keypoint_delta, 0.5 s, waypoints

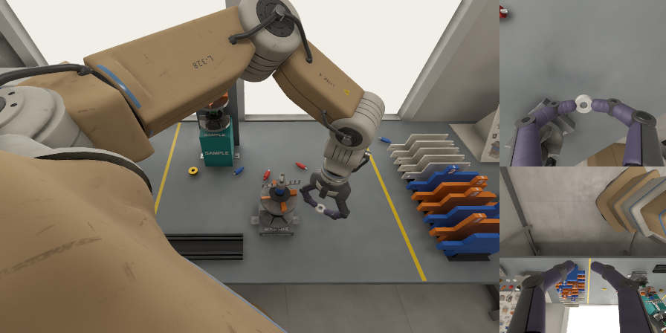R 447 297 -75, 1 97 25, -100 0 5, 24, tips 0 -21 146, 0 20 147. L 181 562 321, 0 100 0, 78 0 -63, 19, tips 0 20 129, 0 -16 130. Base. Head 48 50. Camera 609, 0 77 64, 100 0 0

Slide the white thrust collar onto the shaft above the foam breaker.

R500500500t500499500i500500500 L452340493475500502521499500t500493497i500511495 B500500500
